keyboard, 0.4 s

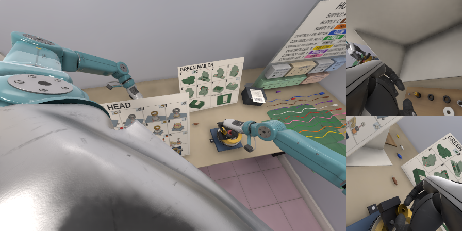R 273 574 246, 1 100 0, -60 1 80, 11, tips 18 29 107, 18 65 108, 7 44 74. L -201 568 415, 0 100 0, -75 0 66, 11, tips 17 -28 107, 18 -66 107, 6 -44 74. Base. Head 39 58. Camera 674, 0 85 53, 100 0 0

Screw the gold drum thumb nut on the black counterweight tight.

R> q19 x3 thumb -1 0 -1 index 0 -2 -2 middle 0 0 -3
